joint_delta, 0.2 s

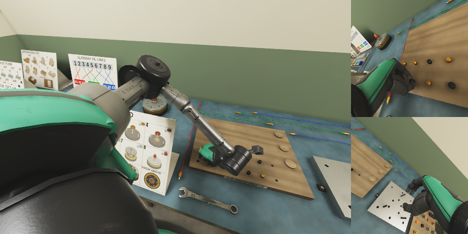R joints 70 47 -41 75 74 -81 -12, 602 -301 307, 1 0 -100, 87 50 1, 31, tips 15 23 124, 24 70 125, 6 70 125, -10 40 66, -21 39 60. L joints 91 32 -121 116 56 -95 152, 382 156 42, 0 0 -100, -49 -87 -1, 2, tips 15 -34 124, 16 -58 125, 7 -44 70, -10 -40 61, -21 -39 55. Torso joints 372. Base. Head 43 40. Camera 72 59 558, 54 52 -66, 69 -73 -2

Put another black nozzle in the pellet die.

R500500500500500500501501t500500499r500500500l500500500 L526531510515512496469499t501489497i502510497m500500497r500500498l500500499
